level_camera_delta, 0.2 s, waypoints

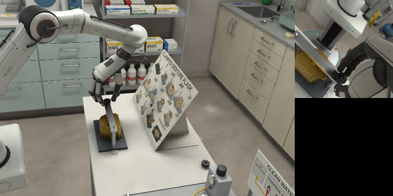R -132 697 1114, -1 100 2, -87 1 -49, 31, tips 21 41 176, 34 93 178, 8 93 177, -15 61 80, -31 59 72. Base. Camera 824, 3 52 85, 100 -6 0

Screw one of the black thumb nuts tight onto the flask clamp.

R500499501499453499501t500500500i500500500m500500500r501498505l499499502 B500500500
